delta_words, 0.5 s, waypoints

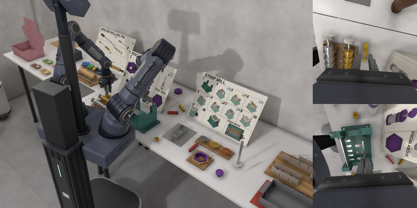R -72 969 1497, 0 100 0, 68 0 74, 3. L -331 1099 1741, 0 100 0, 59 0 81, 21. Base. Camera 1148, 0 57 82, 100 0 0

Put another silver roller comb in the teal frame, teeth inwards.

R left 4 down 15 away 10 tipaway 0 close 3 L right 0 tipaway 0 B500500500
